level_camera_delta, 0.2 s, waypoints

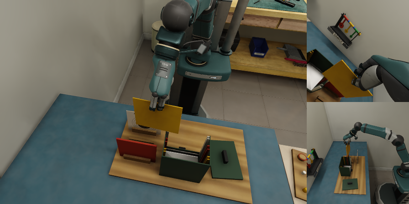R 24 425 353, -12 99 2, -26 -1 -97, 0, tips 15 39 124, 24 52 124, 6 52 125. Base. Camera 757, 2 76 65, 100 -3 0

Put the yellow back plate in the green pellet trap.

R537504470498497496500t502517493i498493497m500492496 B500500500
